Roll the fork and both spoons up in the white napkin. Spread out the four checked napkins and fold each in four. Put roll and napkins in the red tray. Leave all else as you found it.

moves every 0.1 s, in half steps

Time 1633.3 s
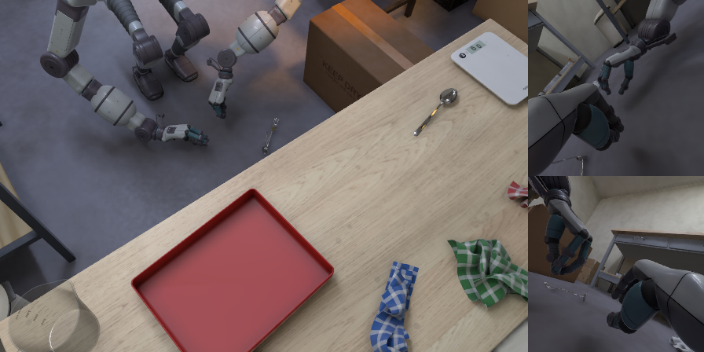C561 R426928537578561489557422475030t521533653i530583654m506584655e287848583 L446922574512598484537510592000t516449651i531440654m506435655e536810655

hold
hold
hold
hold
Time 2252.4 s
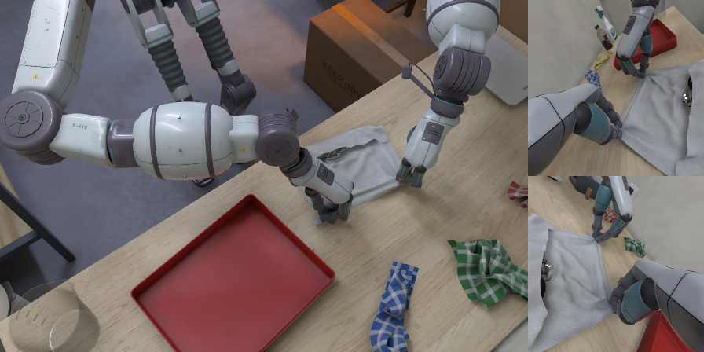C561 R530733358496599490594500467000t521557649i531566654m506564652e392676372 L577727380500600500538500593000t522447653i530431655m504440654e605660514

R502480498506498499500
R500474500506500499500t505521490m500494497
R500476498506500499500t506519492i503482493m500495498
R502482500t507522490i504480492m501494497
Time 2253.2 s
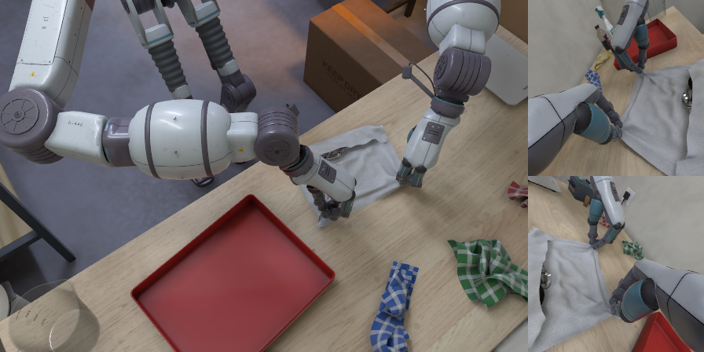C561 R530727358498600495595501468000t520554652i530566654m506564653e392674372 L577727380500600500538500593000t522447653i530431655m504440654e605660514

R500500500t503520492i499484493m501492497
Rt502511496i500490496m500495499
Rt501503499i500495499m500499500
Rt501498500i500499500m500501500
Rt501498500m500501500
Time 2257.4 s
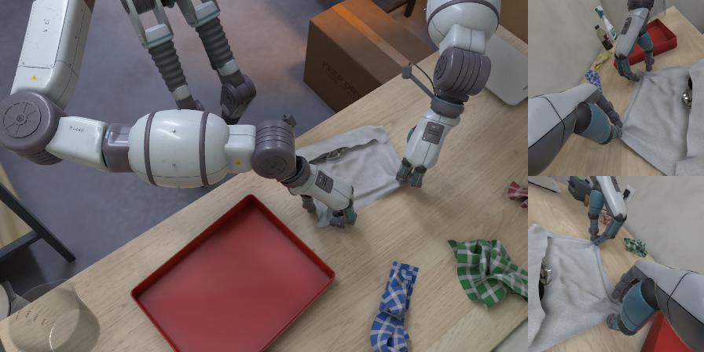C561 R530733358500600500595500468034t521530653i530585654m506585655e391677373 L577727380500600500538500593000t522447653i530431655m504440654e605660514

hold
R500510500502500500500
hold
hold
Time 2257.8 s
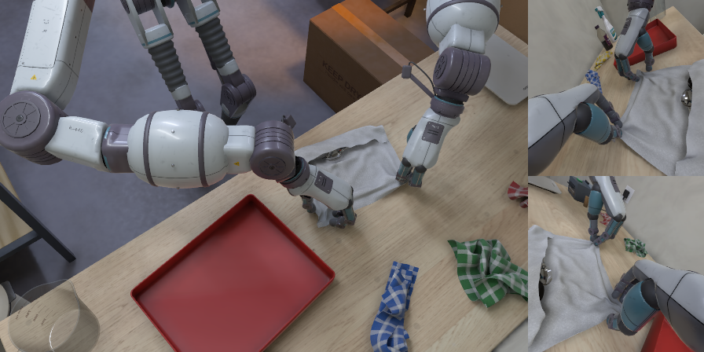C561 R530733358500600500595500468034t521530653i530585654m506585655e391677373 L577727380500600500538500593000t522447653i530431655m504440654e605660514

Rt500501501
Ri500498500m500497500
R498508500t500505500i500496500m500495500
Rt500506500i500495500m500495500
Ri500495500m500495500
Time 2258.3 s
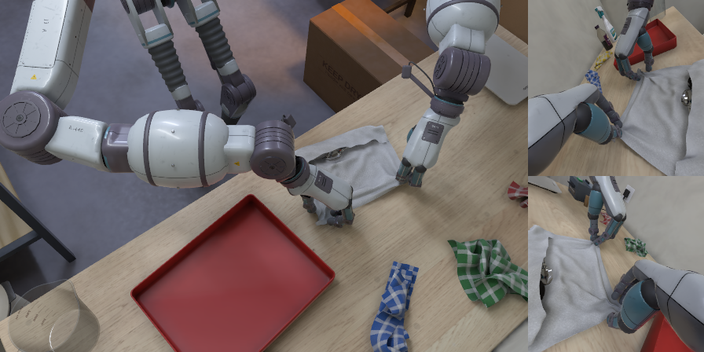C561 R530733358500600501595500468029t521532654i530582655m506581655e391677373 L577727380500600500538500593000t522447653i530431655m504440654e605660514

Rt500506500i500495500m500495500
R502508498t500507499i500495500m500495500
Rt500508499i500495500m500495500
Rt500508499i500495500m500495500
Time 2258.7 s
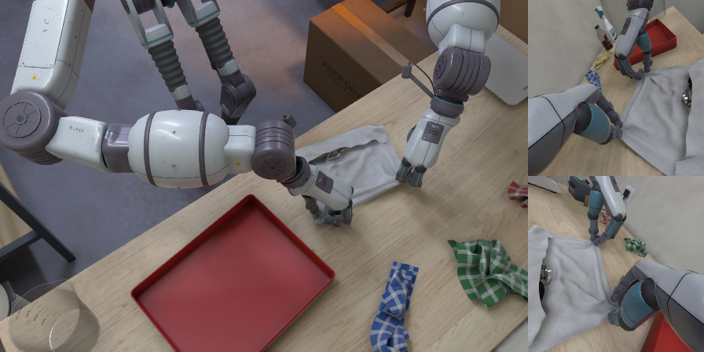C561 R530733358500600501595500468016t521539653i530575655m506574655e391677373 L577727380500600500538500593000t522447653i530431655m504440654e605660514

Ri500495500m500494500
Rt500504500i500494500m500494500
Rt500504500i500494500m500494500
Rt500504500i500493499m500494499
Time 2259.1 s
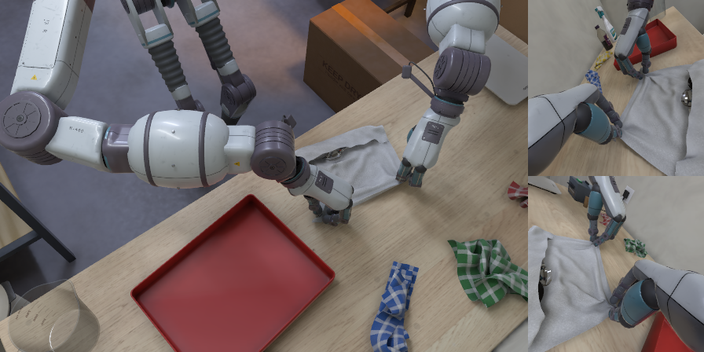C561 R530733358501600500595500468005t521543653i530570655m506567655e391677373 L577727380500600500538500593000t522447653i530431655m504440654e605660514

R498510500t500505500i500493499m500494499
Rt500505500i500493499m500495500
Rt500505500i500494499
Rt500506500i500498500
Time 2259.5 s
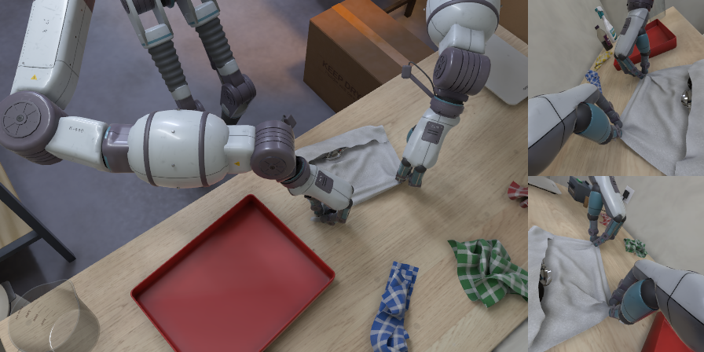C561 R530733358500600500595500468000t521546654i530566655m506562655e391677373 L577727380500600500538500593000t522447653i530431655m504440654e605660514

Rt500505499i500496499m500498499
Rt502519494i499486495m501493497
Rt503531487i499477490m501489494
R498508498t505537483i498474488m501487493
R498508498
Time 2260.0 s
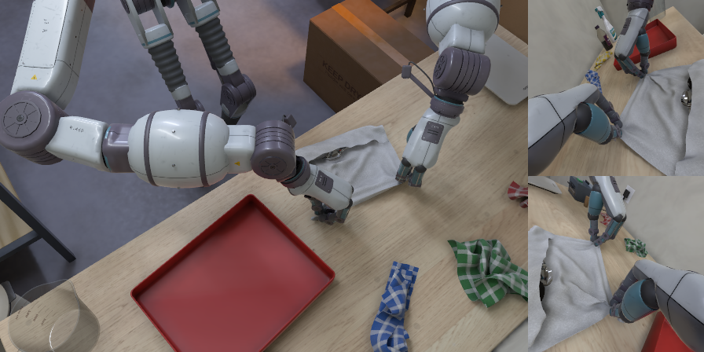C561 R530733358500600501595500468000t521549654i527565655m505558653e391677373 L577727380500600500538500593000t522447653i530431655m504440654e605660514

R498508498m502492495
hold
hold
Rt503534484
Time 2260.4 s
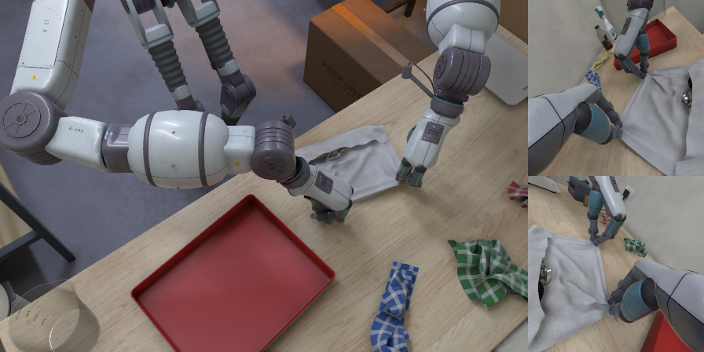C561 R530733357500600500595500468000t523550653i531564655m507555651e391677373 L577727380500600500538500593000t522447653i530431655m504440654e605660514

R500510500
hold
hold
hold
R498508502
hold
hold
R500510500
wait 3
R498500500
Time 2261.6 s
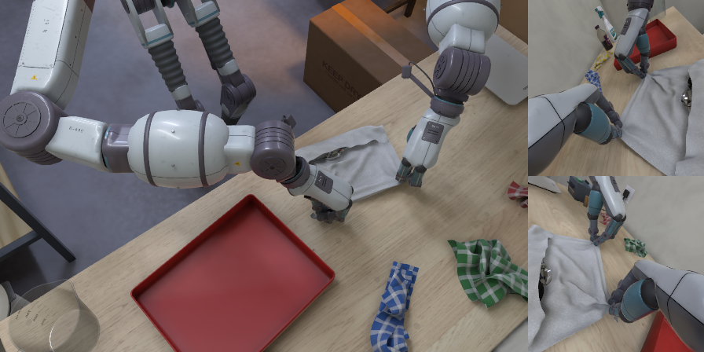C561 R530733358500600500595500468000t523550653i531564655m507555651e391677373 L577727380500600500538500593000t522447653i530431655m504440654e605660514

R500492500
R500482500
R500472500
R500472500
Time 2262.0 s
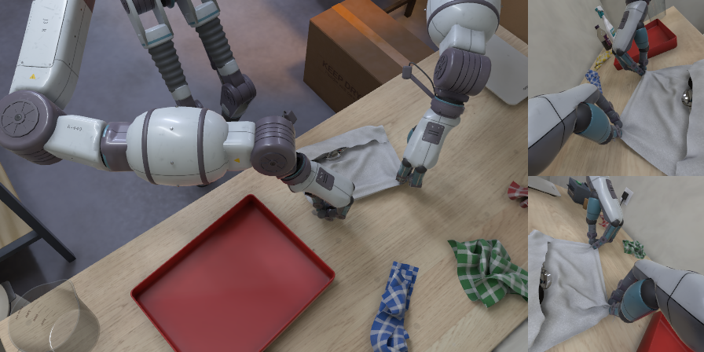C561 R530729358500600500595500468000t523550653i532564655m507555651e391676372 L577727380500600500538500593000t522447653i530431655m504440654e605660514

R500480500
R500490500
hold
hold
hold
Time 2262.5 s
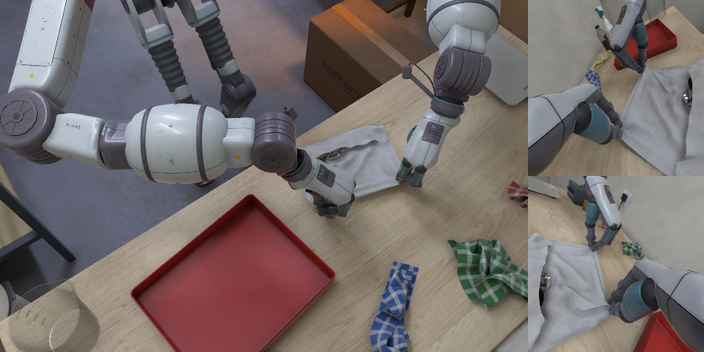C561 R530727358500600500595500468000t523550653i532564655m507555651e391675372 L577727380500600500538500593000t522447653i530431655m504440654e605660514

hold
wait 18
R505508492498502500500 L503506492
R509514485 L508512483
R512516477 L510514477
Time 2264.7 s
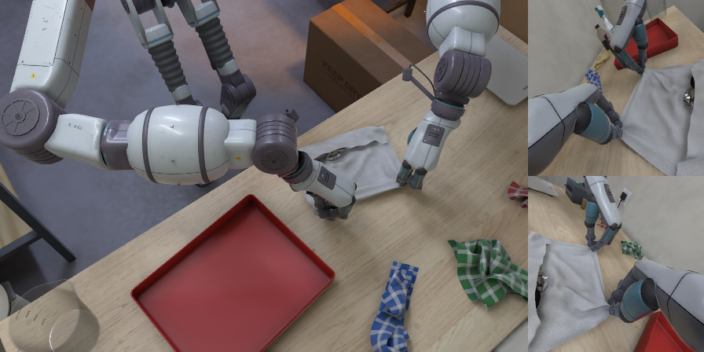C561 R531728357500600500594500467000t523550653i532564655m507555651e392676372 L578728379500600500538500593000t522447653i530431655m504441654e604660513

R513510473 L513510473
R513506471 L511506471
R513502471 L513502471
R510498479 L510500479
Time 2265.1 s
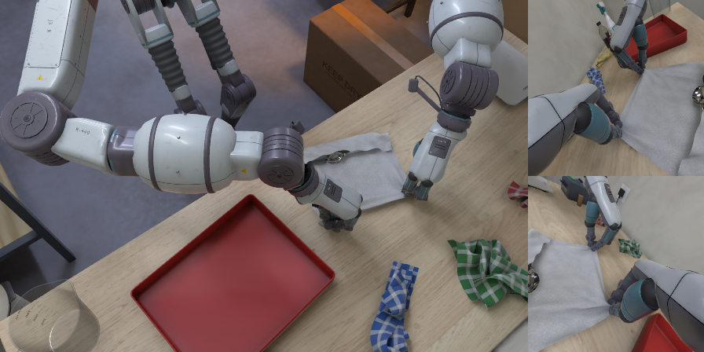C561 R534730351500600500594500467000t523550653i532564655m507555651e396676372 L580730373500600500538500593000t522447653i530431655m504441654e602662507

R507494489e506490497 L507494489
R500482498 L502480500
R495466506 L497464506e505478507
R493454513 L493456513e509472513
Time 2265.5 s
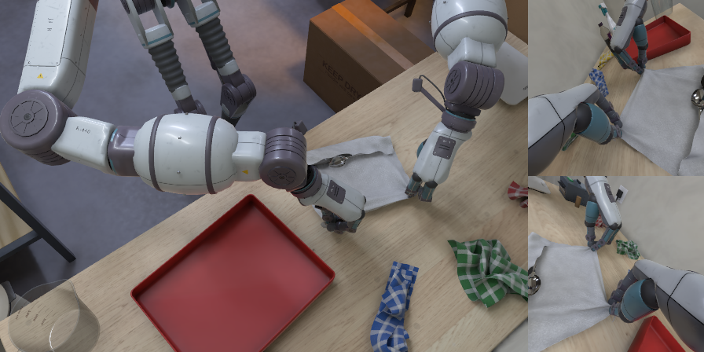C561 R534726349500600500594500467000t523550653i532565655m507555651e396674371 L581726371500600500538500593000t522447653i530431655m504441654e602660507

R492452517 L493452515e510470517
R492456519 L492456519e510476519
R492458519 L490458519
R490462523 L488462523
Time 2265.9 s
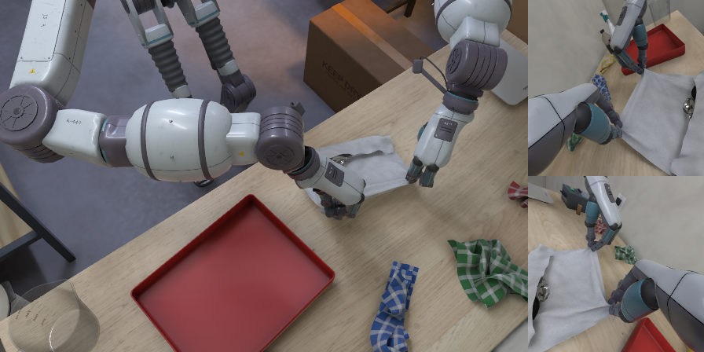C561 R533718353500600499594500467000t523550653i532565655m507555651e394670370 L579717375500600500538500593000t522447653i530431655m504441654e604655511

R485466529 L485464527
R483466531 L485466531
R485468533 L485468533
R485472535 L483472535500500500500
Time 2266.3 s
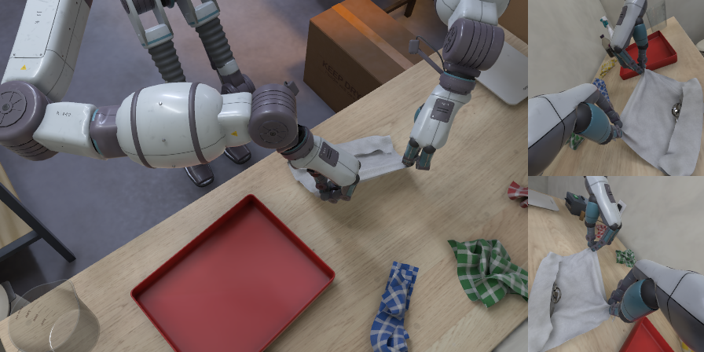C561 R530709360500600499594500467000t523550653i532565655m507555651e391668370 L576709381500600500537500593000t522447653i530431655m504441654e606652517

R483474535498498500500 L485474535498500500500
R482476539496500500500e480486500 L482478539496500500500e510484539
R482478541496500498500e480486500 L480478540496500498500
R480482542494500497500 L480480540494500497500
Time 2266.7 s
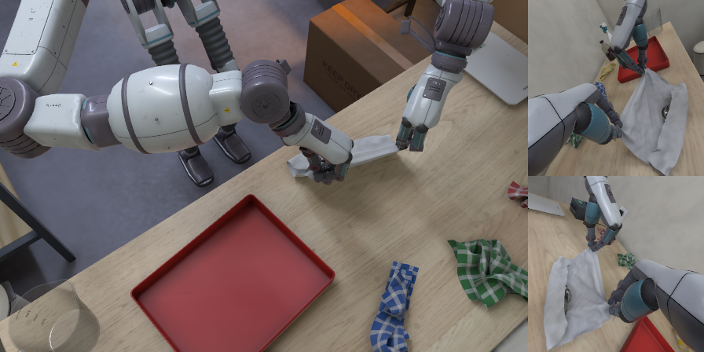C561 R526704367501600497594498467000t523550653i532565655m507555651e387665370 L572704389502600497537502593000t522447653i530431655m504441654e609649525

R478490542494500497500 L480488542494500497500
R480494542492500497500 L480494542494500497500
R480500542492500497500 L478500542492500497500
R480506542492500497500 L480506544492500497500
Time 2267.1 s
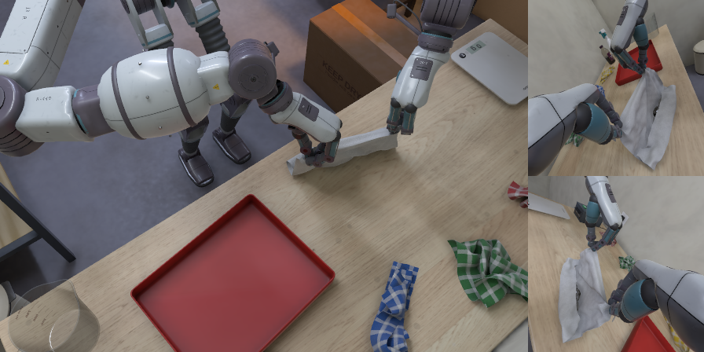C561 R522703376504600491594494467000t523550653i532565655m507555651e383666371 L568703398504600492537506593000t522447653i530431655m504441654e610649535

R480508544492498497500 L480508544492502495500e504502547
R480510544492498495500 L478510542492502495500e504500547
R480512542492500495500 L480512542490500497500e501502548
R480518540492500497500 L480516540492500497500
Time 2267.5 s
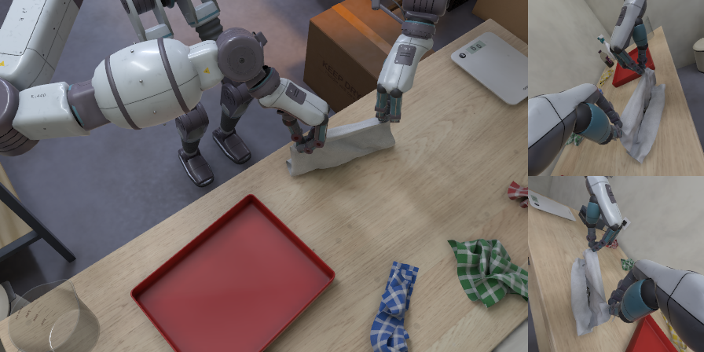C561 R518704384507599486594489468000t523550653i532565655m507555651e378668373 L565704406507599486538510592000t522447653i530431655m504441654e611649545

R482518537492500497500 L482518537492500497500
R485526535492500497500 L483526535492500497500
R485528533492500497500e489512505 L485528533492500495500
R485530531490500497500 L485530531492500495500
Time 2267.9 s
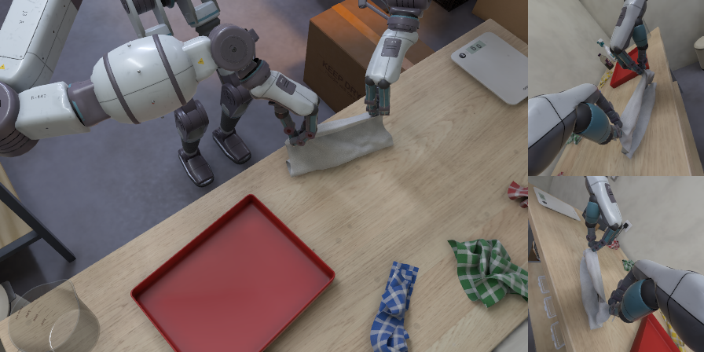C561 R515710392509597479594485469000t523550653i532565655m507555651e376671374 L561709414510597479538515591000t522447653i530431655m504441654e611652554

R487530527490500495500 L487532529492500497500
R490530523492500495500 L490530523492502497500
R490530521492500495500 L490530521490502495500
R490530519490500495500 L490530519490500495500
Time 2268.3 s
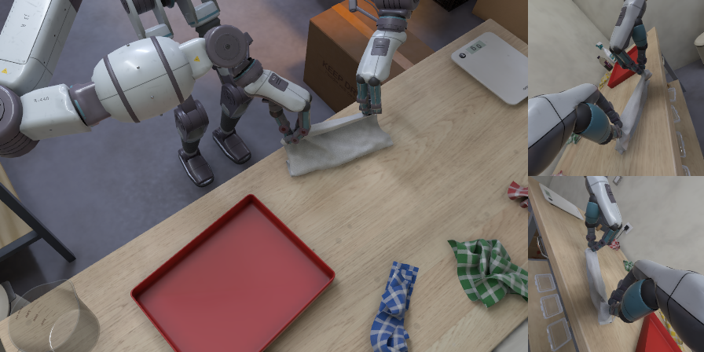C561 R512715397512595473593479470000t523550653i532565655m507555651e374676376 L558715419513595473539520590000t522447653i530431655m504441654e610656560

R490532517490500497500 L490532517490500495500
R493530513490500497500 L493530513492500495500
R495530512492500495500 L495530512492500497500
R495530510492500495500 L497528510492500497500
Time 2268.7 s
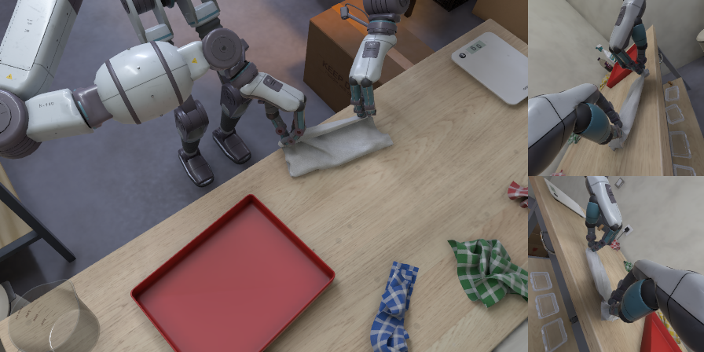C561 R511722400515593467592475471000t523550653i532565655m507555651e373682378 L557722422516593467540525588000t522447653i530431655m504441654e609661565

R497530506492500497500 L497530508494500497500
R497528506494500497500e497514506 L495528506494500497500e497514508
R498526504494500497500 L498528504494500497500
R498522504 L500522504496500498500
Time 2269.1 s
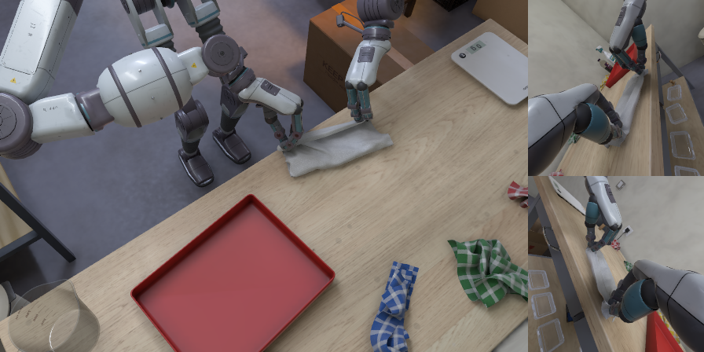C561 R510727401517591463592472472000t523550653i532565655m507555651e372685380 L556727423517592464540527587000t522447653i530431655m504441654e608664567

R500518502498500498500 L500518502496500498500
R500508500498500498500
hold
R500500500 L500500500
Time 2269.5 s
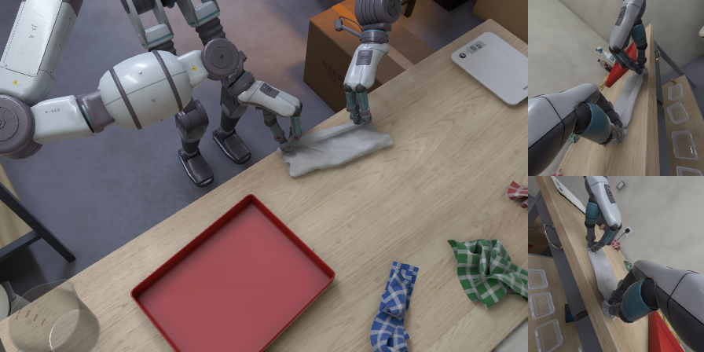C561 R510730401518590461592470473000t523550653i532565655m507555651e371687380 L556730423518591462540529587000t522447653i530431655m504441654e608666568

hold
hold
hold
hold
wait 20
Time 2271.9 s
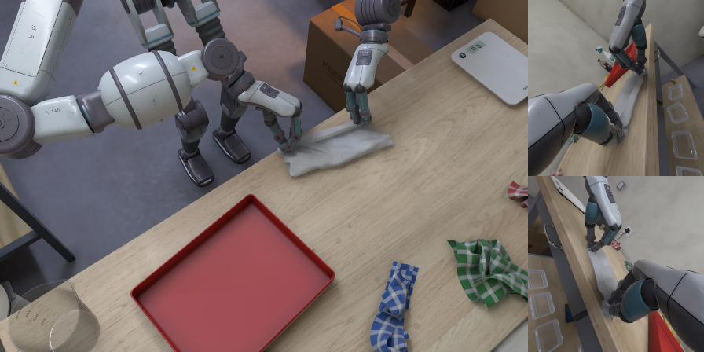C561 R510730401518590461592470473000t523550653i532565655m507555651e371687381 L556730423518591462540529587000t522447653i530431655m504441654e607666568

R498500502t502528487i497479490m499499498 L500500502t503472487i499519491m502506496
Rt500509495i498498498m499511502 L500500504t501492495i499505496m501493499
R498500504498500500500t500488499i498510498m499528506 L498500504498500500500t499514499i499491499m500480501
R498500504t500481501i499517500m499523504 L498500504t499521501i499487500m500477502
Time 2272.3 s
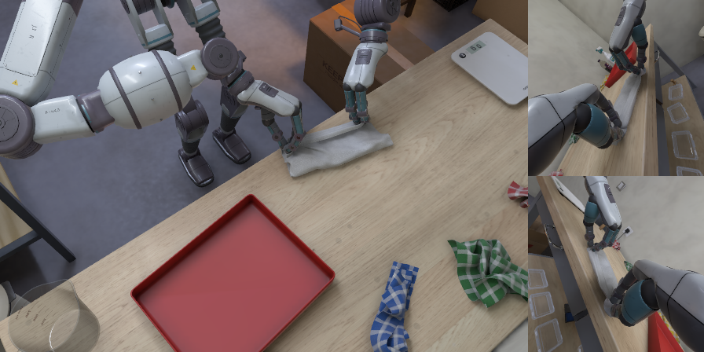C561 R510730402518590461592470473004t521547651i530570654m506573655e371687381 L556730424518590461540529587004t522452652i530427654m505428654e607666568

R497502506496500498500t501478502i500518499m500516501 L497500506498500498500t499523501i500486501m502481501
R497500506t500489501i500510500m500507499 L499500506496500498500t499511501i500493501m501492500
R495500508t500497500i500502500 L497500506t500503500m501499500
R497500506496500500500t500501500 L497500508498500500500t500499500
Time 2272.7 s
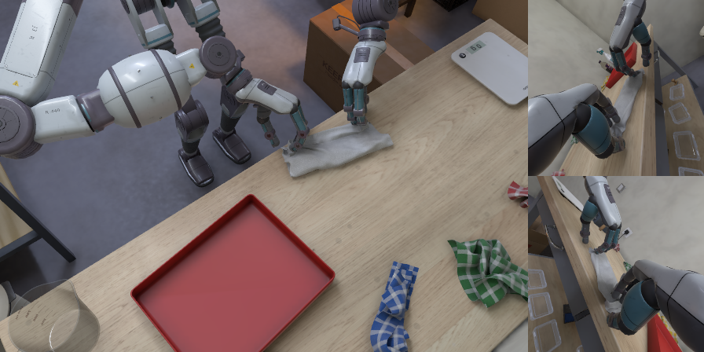C561 R509730403519589459591469474031t521532653i530584655m506583654e371688381 L556730425519589459541531586032t521468653i530416655m506416655e607667570

R497502506 L497500506498500498500i500501500m500501500
R497500506 L497502506496500498500
R498500504498500498500 L498500504
R498500502
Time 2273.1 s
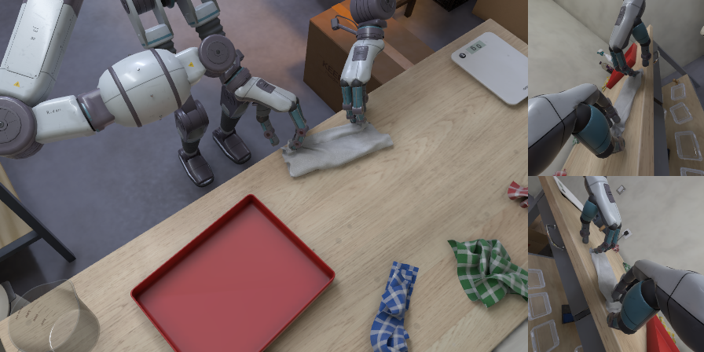C561 R509730404519588457591468474031t521532653i530583655m506583654e371689382 L555730426520588458541532586030t521467653i529417655m506417655e606668572

hold
hold
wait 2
R498494504 L500494504
R495488506502500502500 L499488508502500500500
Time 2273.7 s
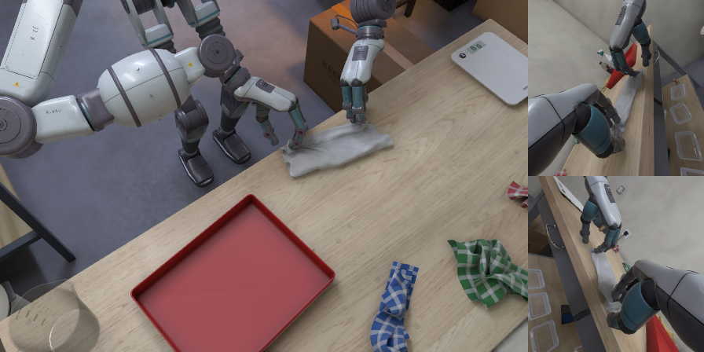C561 R509730404520588457591467475031t521532653i530583655m506583654e370689382 L555729426520588458541532586030t521467653i529417655m506417655e606668572

R493480507504500502500 L499480512504500502500
R491478507 L499478512504500502500
R491480507502500502500e499482494 L499480510
R493484505502500502500 L497486508502500502500
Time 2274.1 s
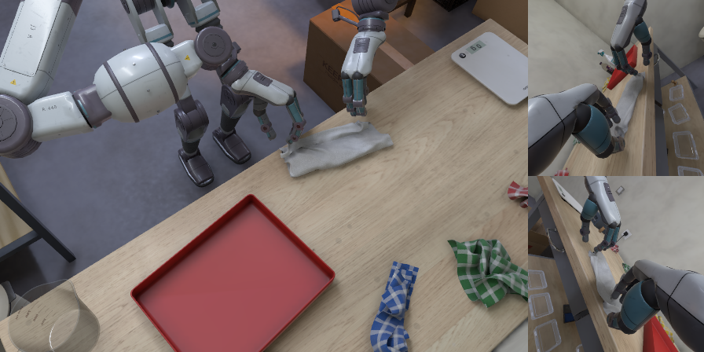C561 R507726406519589459591469474031t521532653i530583655m506583654e370687381 L555726428519589459541530586030t521467653i529417655m506417655e607664574

L500492504
R500498502502500500500 L500498502502500500500
hold
hold
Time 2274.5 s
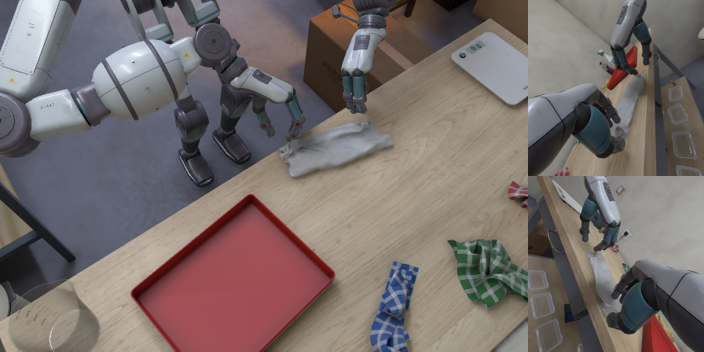C561 R507724406518590460592470474031t521532653i530583655m506583654e370686381 L555724429519590460541530586030t521467653i530417655m506417655e607663574

hold
R499490492508502499500t500498500i500502500m500502500 L508490497505496507500t500502500i500498500m500498500
R496480482518506500500t500494500i500506500m500506500 L517480492511490515500t500506500i500494500m500494500
R493472471524510500500t500491500i500509500m500509500 L523472488514486521500t500509500i500491500m500491500
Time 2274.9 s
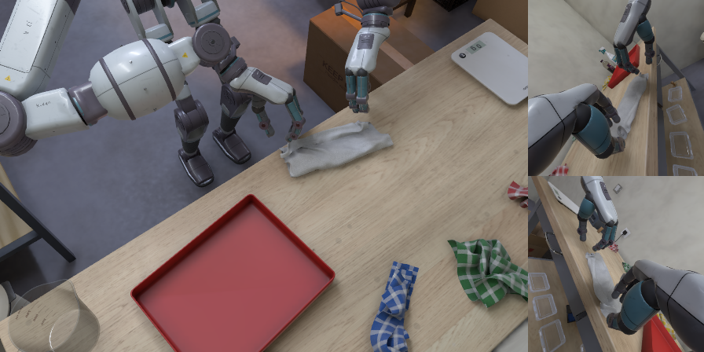C561 R506723405518591463591470471033t521531653i530584655m506585654e368683380 L556723429517591463538529588032t521468653i530416655m506415655e607662573

R491470467528514501500t500489500i500510500m500510500 L527470487518484524500t500510500i500490500m500490500
R491470463530516501500t500489500i500511500m500511500 L532468485520480524500t500511500i500489500m500490500
R492470461530518501500t500489500i500511500m500511500 L534470485520478522500t500511500i500489500m500489500
R490476461526520502500t500489500i500511500m500511500 L536476483518476518500t500511500i500489500m500489500e508480477
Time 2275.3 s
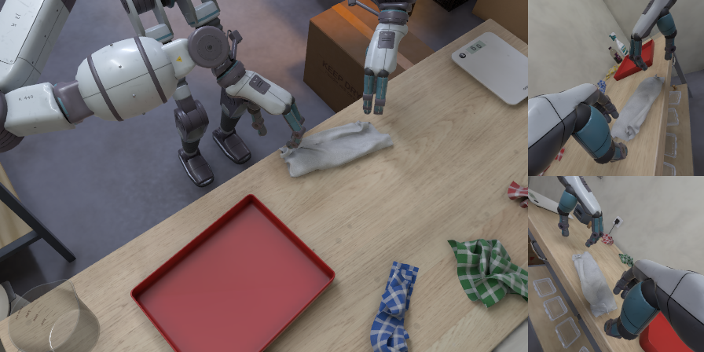C561 R504717398515597483587479455062t521517653i530599655m506600654e364677379 L562716426503598478519521596061t521483653i530401655m506401655e609657569

R489482463522522504500t500489500i500511500m500511500 L536482483517474514500t500511500i500489500m500489500
R490490461517526508500e511484491 L534490481515474507500t500508500
R492496461513530509500e519488490 L534498481514472503500
R492500461511532511500e527496490 L536500479514470501500
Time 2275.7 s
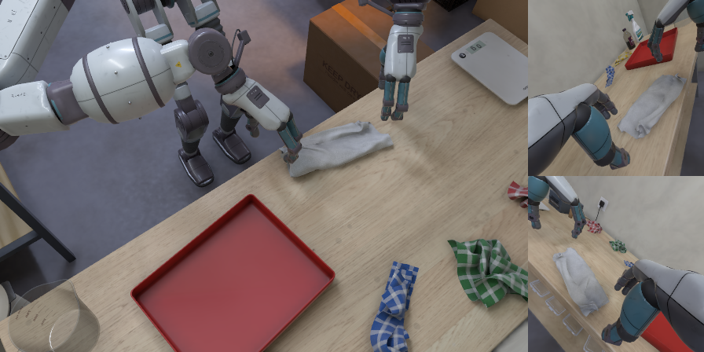C561 R502714391508599494577490437083t521506653i530610655m505610654e365674378 L569714423499600490499510600083t521493653i530390655m506390655e610655563

R491500463509534511500e529498489 L536498477514470499500
R491502467507530511500 L532500481512474499500
R492500473503522508500 L524500484510480499500
R497498486501512506500 L513498491
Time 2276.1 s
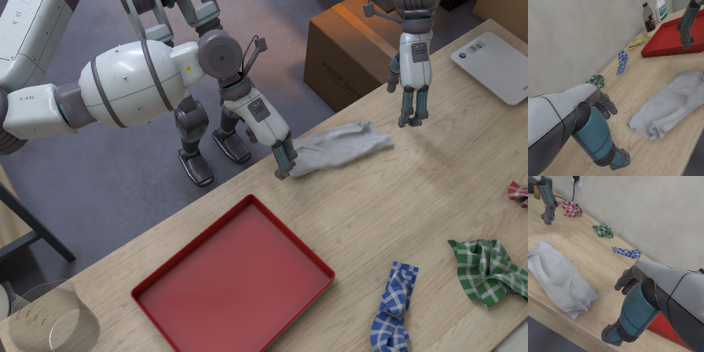C561 R499714384501600500563499422084t521506653i530610655m506610654e370673376 L576714419499600499480501598083t521494653i530390655m506390655e610655555

hold
hold
hold
hold
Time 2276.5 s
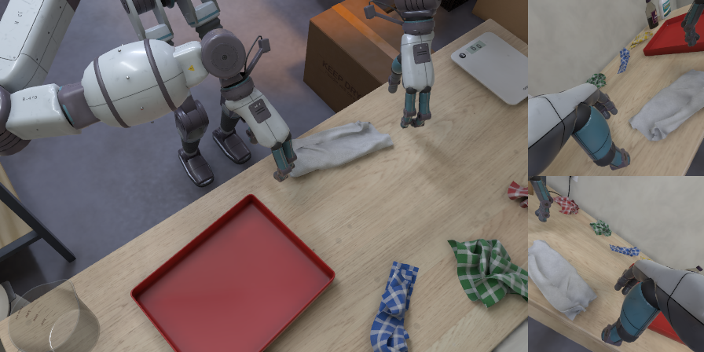C561 R499714383500600500561500421084t521506653i530610655m506610654e371673376 L576714419500600500480500598083t521494653i530390655m506390655e611655554

hold
R504504500500504500500t500504500i500497500m500496500 L498504496500498500500t500495500i500502500m500504500
R510506501500508500500t500508500i500494500m500493500 L497506492t500492500i500505500m500507500
R516508503500510500500t500511500i500491500m500490500 L497508488500498500500t500489500i500509500m500510500
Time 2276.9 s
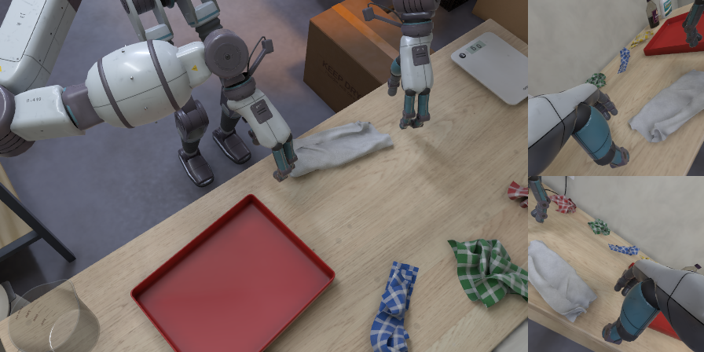C561 R501715384500600500558500419074t521511653i530606655m506605654e373674375 L576715418500600500479500598073t521488653i530394655m506395655e611656553

R520508504500510500500t500511500i500490500m500490500 L495510485500496500500t500489500i500510500m500510500
R520510504500512500500t500510500i500489500m500489500 L494512483500496500500t500490500i500511500m500511500
R522512506500512500500t500498500i500499500m501500500 L492512483500496500500t500498500i500505500m500505500
R522512506500512500500t500506499i500495499m500498499 L494512483500496500500t500498500i500505500m500504500
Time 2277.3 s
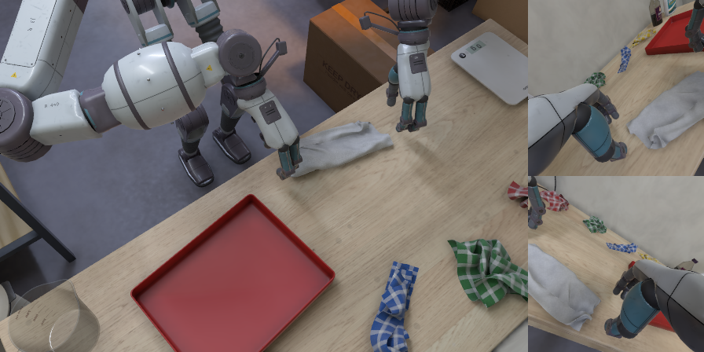C561 R505717385500600500551500414058t521519653i530597655m506597654e380677375 L575717415500600500476500597054t521479653i530404655m506406655e610657549

R524512506498512500500t500499500i500498500m500499500 L494514483500496500500t500498500i500503500e500500480
R522512506498512500500t500503500i500495500m500496500 L494514483500496500500t500496499i500505499m500503499
R522514504500510500500t500503500i500497500m500496500 L492512483t501500500i500502500m500501500
R520514504500508502500t500507499i500496499m500499500 L491516485500498500500t500499500i500502500
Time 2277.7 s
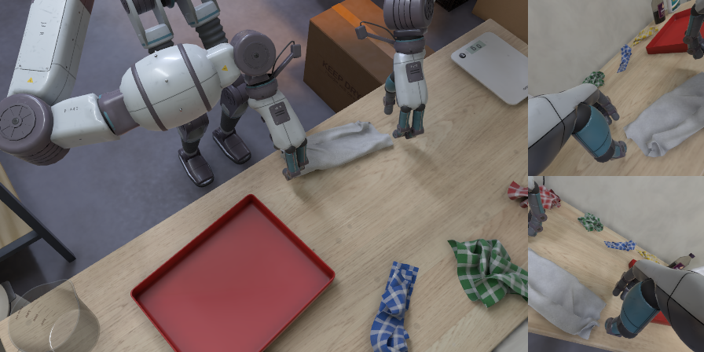C561 R509720385500600500545500410050t521522653i530592655m506593654e387681374 L573720412500600500474500596047t521476653i529409654m506409654e610658545

R518514506500506500500t501519497i500489498m500495499 L493514487i500499500m500499500
R516512503t500500501i500500501m500498500 L495514489
R512512503500502500500t500503500i500498500m500497500 L495514491
R512514503t500491501i500505501m500501501 L493514493
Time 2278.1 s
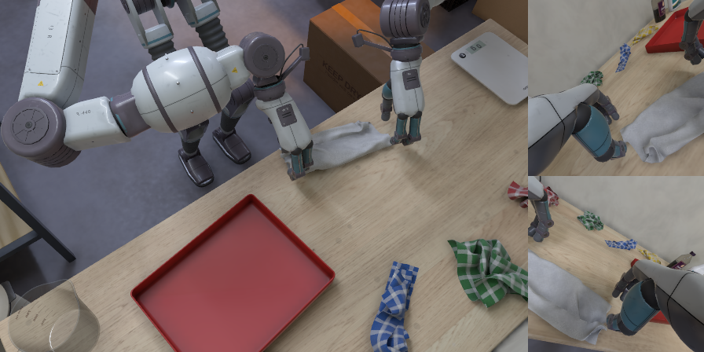C561 R513723386500600500542500409038t522530653i530588654m506590654e392683374 L572723409500600500473500596048t521476653i529408654m506408654e610660542

R510516503 L493516493
R510516503e508502501 L495516493500498500500
R508516503 L494514495
R506512503 L496512498
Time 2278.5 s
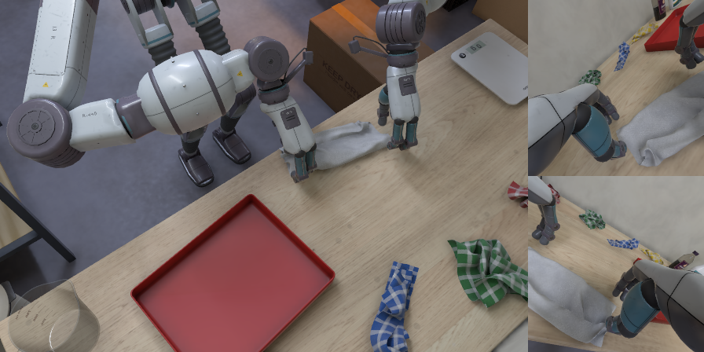C561 R514726387500600500542500409046t522525653i530591655m506591654e394684375 L570726408500600500472500596048t521476653i529408654m506408654e609662540

R504510502 L498510498
hold
hold
R500500500
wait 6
R500506500 L498506500500494500500
